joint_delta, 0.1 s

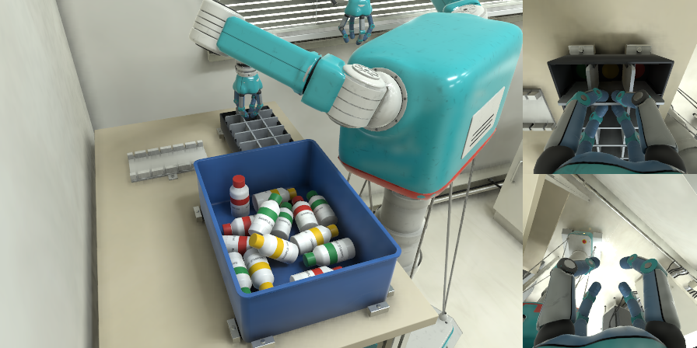R joints 79 73 -51 120 -74 103 15, 381 -276 219, -2 -2 -100, -62 -79 3, 42, tips 0 -28 123, 27 0 123, 0 28 123, -28 0 123. L joints 105 40 -106 91 -70 64 -10, 482 122 74, -1 1 -100, 27 -96 -1, 12, tips 0 13 123, 12 0 123, 0 -13 123, -13 0 123. Torso joints 389. Base. Camera -313 923 693, 54 -58 -60, -74 -68 -1

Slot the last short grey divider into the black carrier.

R500499500499500500500499t500500500i500500500m500500500r500500500 L500500500499500500499533t500517500i518500499m500484500r484500500 B500500500
